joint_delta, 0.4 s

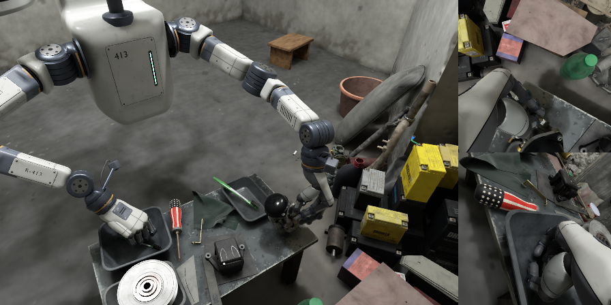R joints 75 65 -120 117 25 -25 51, 366 -166 223, 1 0 -100, 77 64 1, 4, tips 17 33 106, 18 60 108, 7 43 74, -9 40 65, -22 40 58. L joints 70 25 -63 41 69 -71 71, 608 181 308, -10 -62 -78, -55 -61 56, 3, tips 9 -34 123, 20 -40 121, 6 -65 128, -14 -58 123, -27 -48 108. Torso joints 15. Camera 901 -217 916, -64 42 -64, 56 83 -2

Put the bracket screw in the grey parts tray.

R529509491520530489481500t500500500i499500500m500500500r500500501l500499501 L503498488517482497517497t519473488i499507497m499523489r500502499l500500500
